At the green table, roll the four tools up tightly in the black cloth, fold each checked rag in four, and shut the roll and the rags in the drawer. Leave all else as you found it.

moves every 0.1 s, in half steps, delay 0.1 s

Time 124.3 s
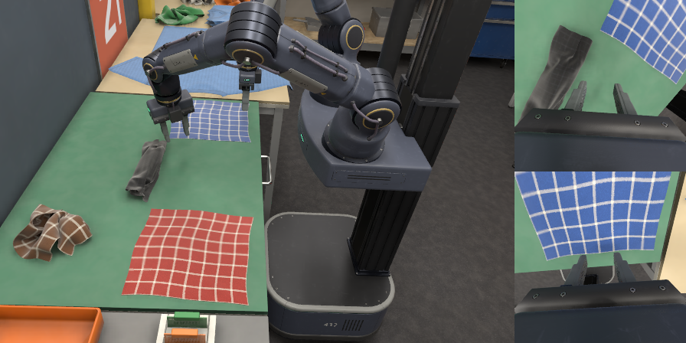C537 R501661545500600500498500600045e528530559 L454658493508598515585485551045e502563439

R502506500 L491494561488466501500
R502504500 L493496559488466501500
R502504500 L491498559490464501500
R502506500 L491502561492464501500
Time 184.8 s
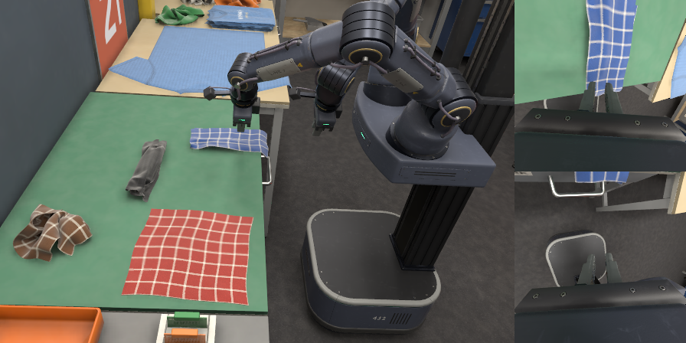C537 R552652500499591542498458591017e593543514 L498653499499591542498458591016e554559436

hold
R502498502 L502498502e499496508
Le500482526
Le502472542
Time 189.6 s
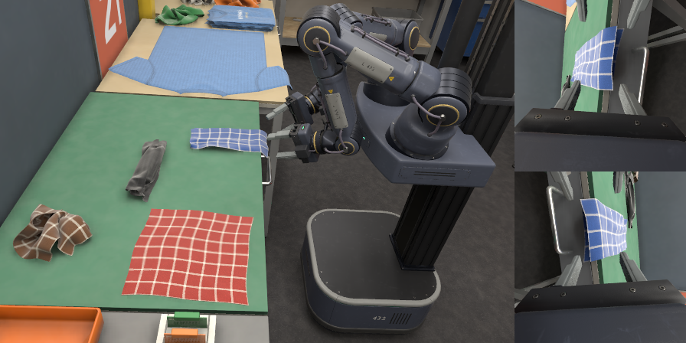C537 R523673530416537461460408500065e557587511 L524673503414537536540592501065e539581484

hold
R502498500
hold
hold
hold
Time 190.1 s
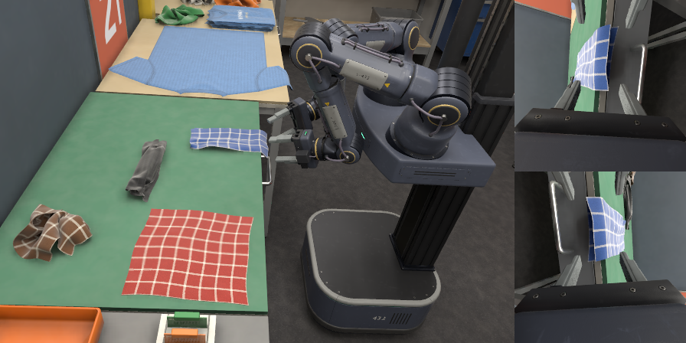C537 R523674530415535461462407500065e557590510 L524674503413534536537593501065e538585484

L500498500
L500498498
hold
hold
hold
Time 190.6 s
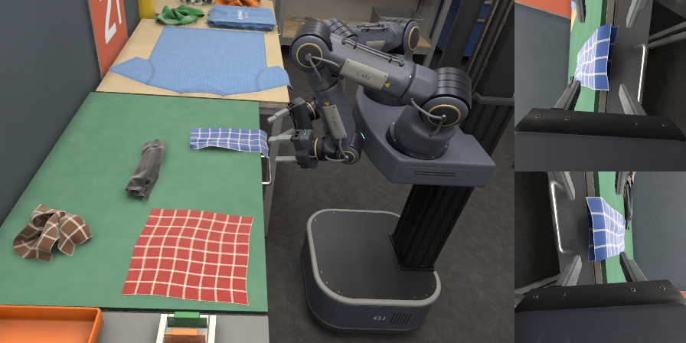C537 R523674530415535461462407500065e557590510 L524673503413534536537593501065e538584483

R498506498500500500493 L496502502500500500493
R494512497 L492508503
R492516497 L490510503
R492514497 L490510501
R490510497 L488506501
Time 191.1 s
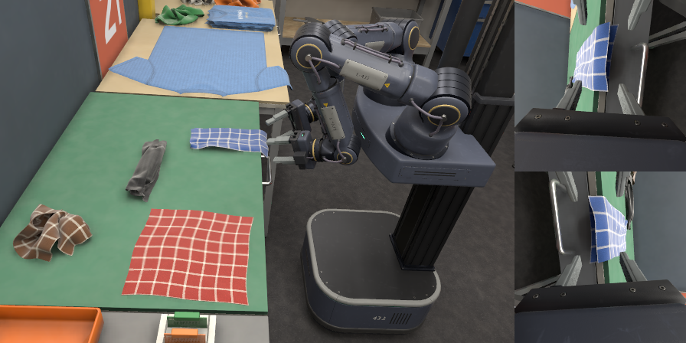C537 R522676529415535461462407500063e556592511 L522675503413534536537593501058e538585483

R488506495 L486504503
R486502495 L484500505
R484500495 L484500505
R484500497 L486500503
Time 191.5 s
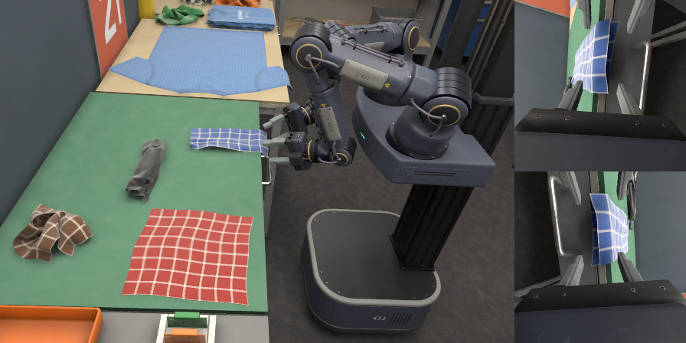C537 R519678528415535461462407499058e556591511 L519676504413534536537593501058e538584483

R484500497 L486500503
R484498495 L484498505
R486496495 L486496505
R492492499 L492492503
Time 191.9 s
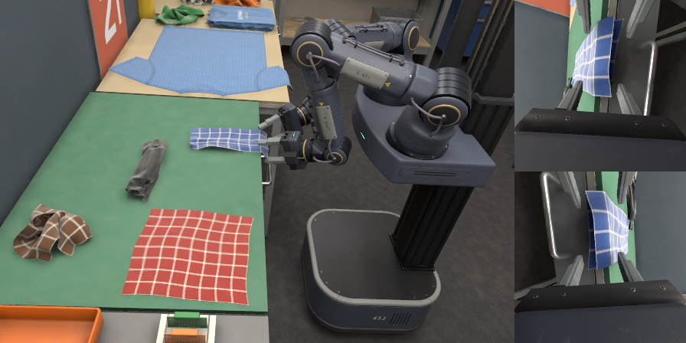C537 R515678527415535461462407500058e556590511 L515676505413534536537593501058e538583483

R498488500 L496488500
R504484500 L502486500
R508482499 L506486501
R510482501 L510484501
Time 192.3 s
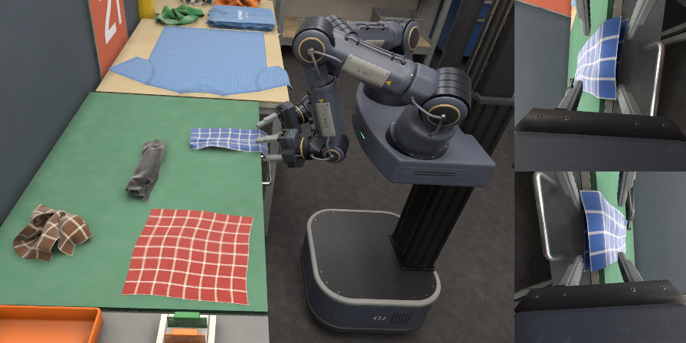C537 R515675527415535461462407499058e557587511 L514674505413535536537593501058e539580483

R510482501 L510484501
R510482501 L510484501
R508482499 L510484501
R504488500
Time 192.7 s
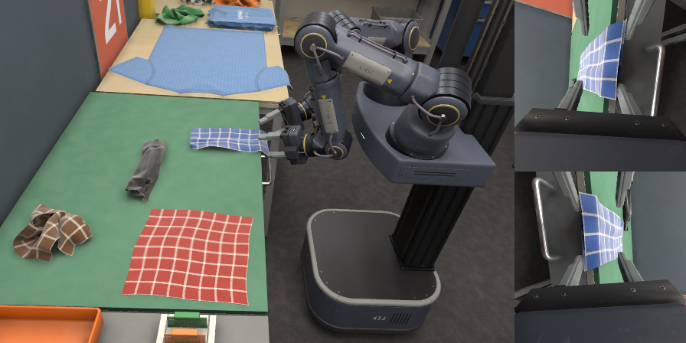C537 R516672527415535461462407499058e558584511 L516671505413535536537593501058e540577483

hold
hold
hold
R500498500500500502460 L500498500500500500460
R498500500500500500460 L498498500500500500460
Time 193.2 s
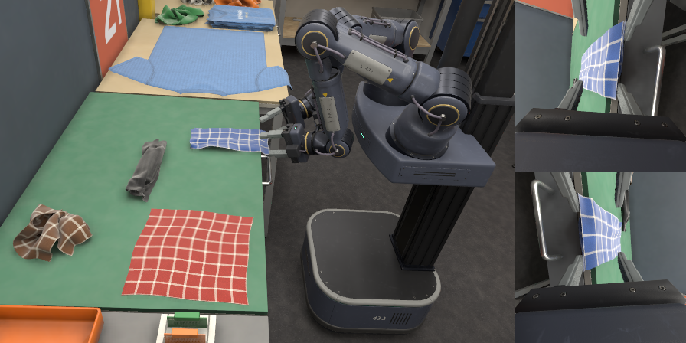C537 R516671527415535461462407499058e558583511 L517670505413535536537593501058e540577483

R496500500500500500460 L496500500500500500460
L496500500
R498498500 L498500500500500500460
R498498500500500500460 L498498500500500500460
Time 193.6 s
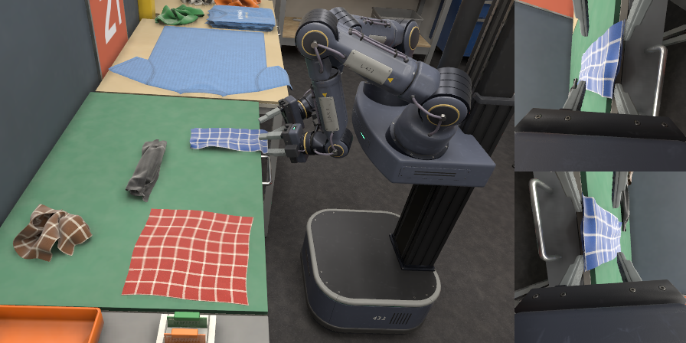C537 R516671527415535461462407499041e558583511 L516671505413535536537593501034e540577483

R496500500500500500466 L498500500
hold
L500500500
hold
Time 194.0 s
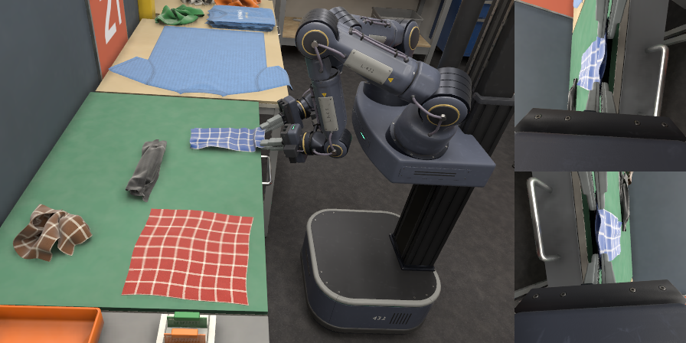C537 R515671527415534461463407499003e558583511 L515671505413535536538593501003e540577483

hold
R514492501501500484500 L512488501499500486500
R526482502501500470500 L524478500499500470500
R534474501501500462500 L534470499499500462500
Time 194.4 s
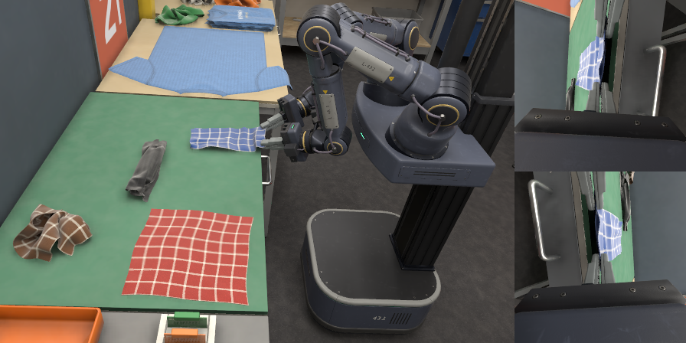C537 R517669527418543461454411499003e560576513 L517669505417543536546589501003e543569481

R532472501501500462500 L534472499501500462500
R532472503501498462500 L532472501501500462500
R532472503501498462500 L532472501501500462500
R532470501503500462500 L532470501501500462500
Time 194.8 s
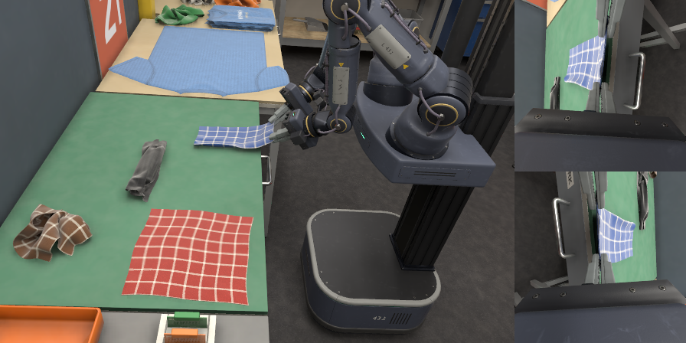C537 R523664527433563461432427499003e566554522 L523663505432563536568573501003e554549474

R532468501503500462500 L534470499501500462500
R534468501501500462500e542410595 L532468499499502462500
R534468501501500460500e536420615 L532466501499502462500
R534468501500500458500 L532464501501500462500
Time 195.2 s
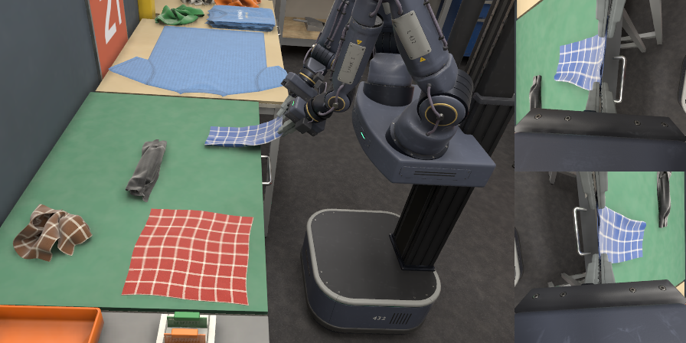C537 R530658527452579461415448498003e575535540 L530657505450579537585553501003e569535464

R530464503501500464500 L530466501501500464500
R515472507502500480500 L520476500500500476500
hold
hold
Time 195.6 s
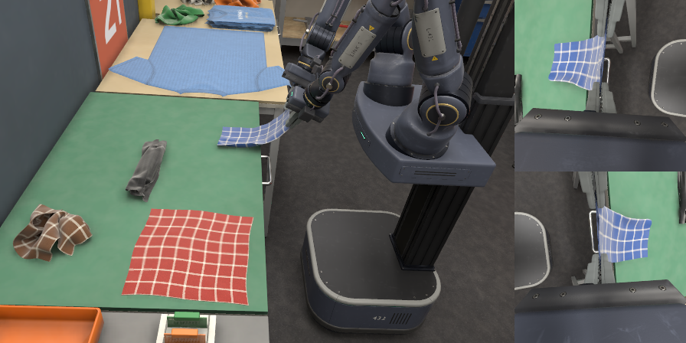C537 R533652528466586462407462498003e578529563 L534652505464586537593538501003e576531457

hold
hold
hold
R508494501501500494500 L504490502500500496500
R506482501501500492500e503496560 L506482501499500492500
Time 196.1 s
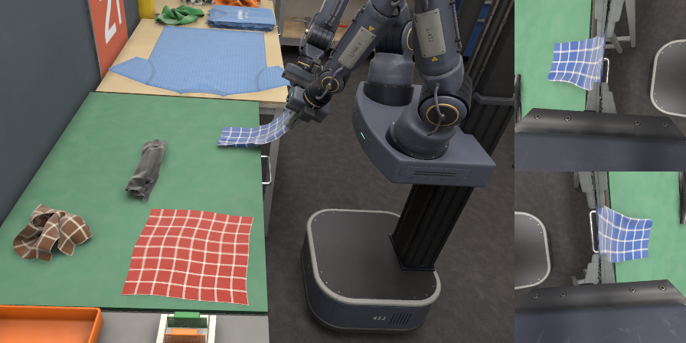C537 R534653528466586462407463498003e577529565 L534652505465586537593538501003e577531457

R500474504499500494500e523488516 L506476503501500490500
R498478504499500490500e535486459 L502480504501500488500
R494482502501500486500e529490435 L488482501501498486500
R482486503502500482500e515498437 L476484502501500484500
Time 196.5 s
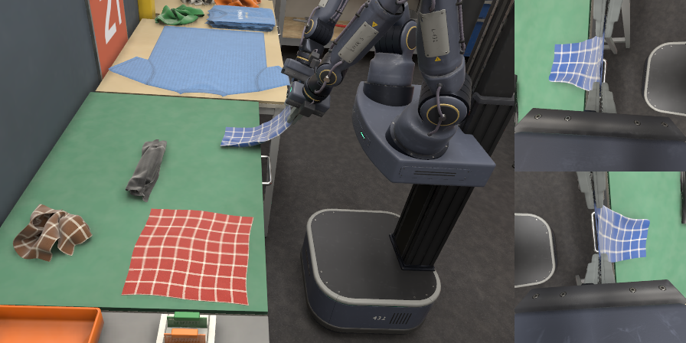C537 R533648528472588461405469498003e583526562 L534648506471588537595530501003e579530453

R470488503502500482500e497508442 L466488501501500484500
R462492501502502482500e486516447 L462492499501500484500
R462494501501502484500e476518456 L462494499501500484500
R462496501501500484500 L462494499501500484500
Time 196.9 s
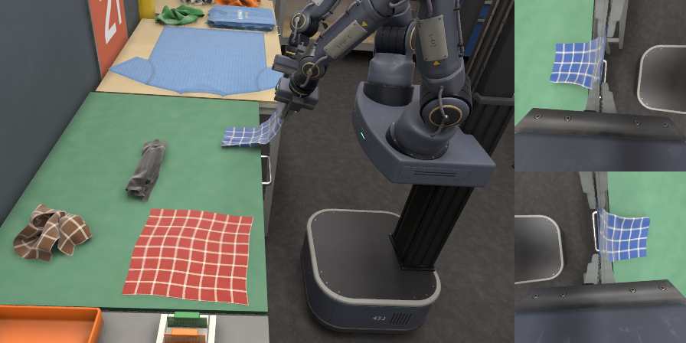C537 R527646528483591463402481498003e581529552 L527646506482591538598519502003e575533450

R460496501501500484500 L460496499499500484500
R460498501501500484500 L460498497499500484500
R460498501501500484500 L462500499501500484500
R462502501501500484500 L462502499500500482500
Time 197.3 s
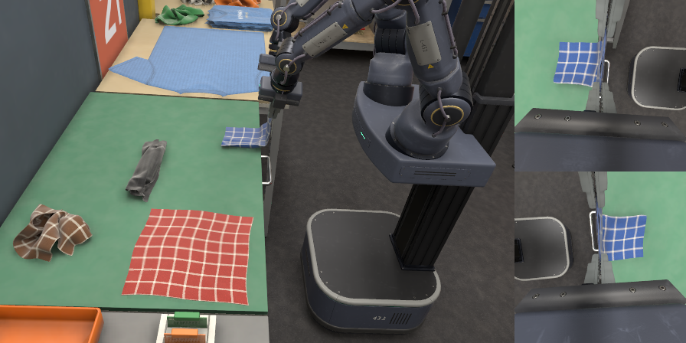C537 R518646528494593463400493498003e574534546 L518645506493592537600507501003e568538450

R462506499500500482500 L462506499498500482500
R462508499500500482500 L462508499498500482500
R462510501500500480500 L464512499500500482500
R466514501498500482500 L466514499500500482500e457542518
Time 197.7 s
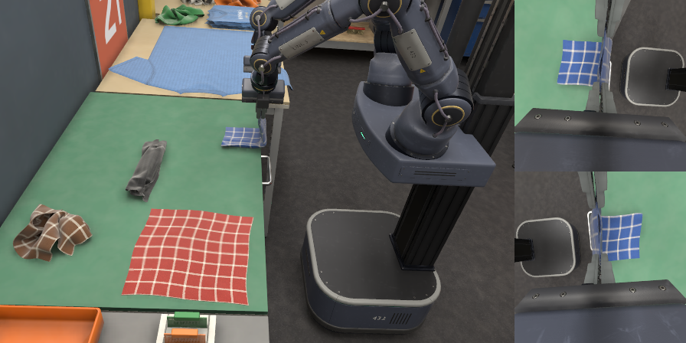C537 R510647528506593464400506498003e564542542 L510647506505593537600494501003e559545452

R468518501498500482500 L468518499500500482500
R470522501500500482500 L470520499500500482500
R472526500500500482500 L474526498500500482500
R474530500500500482500 L474530498498500482500
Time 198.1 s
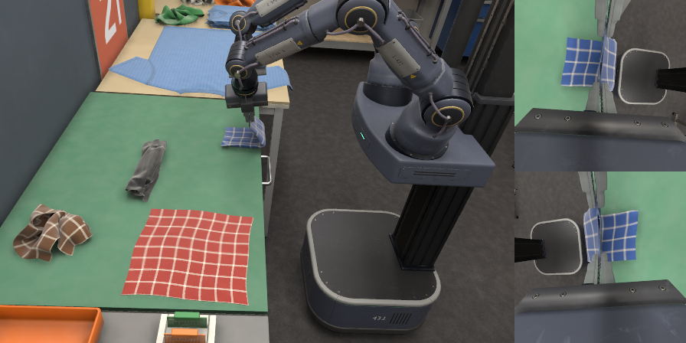C537 R503651528518591463402519498003e555553542 L503651505517591538598481501003e551555455

R474530500501500484500 L476530500499500484500
R480524502501500486500 L480524500499500486500
R490512501 L490512499
hold
